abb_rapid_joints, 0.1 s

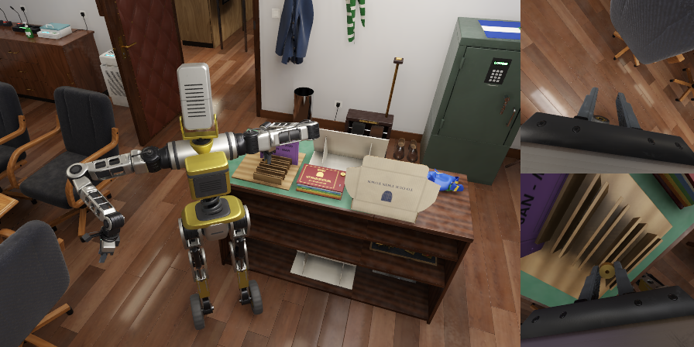R joints 74 89 -96 125 -103 74 -68, 293 -365 912, -3 -1 -100, -96 -28 3, 26. L joints 107 90 86 121 -61 -95 63, -210 485 971, 5 46 -89, 99 8 9, 33. Torso joints 468. Base. Camera -1320 79 2170, 75 -19 -63, -26 -97 -2
T_ROB_R: MoveAbsJ [73.9,88.7,-96.0,125.4,-102.7,74.2,-67.9], vmax, fine, tool0;
T_ROB_R: g_MoveTo 25.7;
T_ROB_L: MoveAbsJ [107.5,90.1,86.4,120.9,-61.0,-95.5,62.8], vmax, fine, tool0;
T_ROB_L: g_MoveTo 33.5;
Set_torso [468.3];
Set_base [0.0,0.0,0.0];

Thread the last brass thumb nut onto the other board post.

T_ROB_R: MoveAbsJ [72.9,99.2,-95.0,124.7,-99.5,73.3,-79.6], vmax, fine, tool0;
T_ROB_R: g_MoveTo 0.4;
Set_base [-0.1,0.0,0.0];
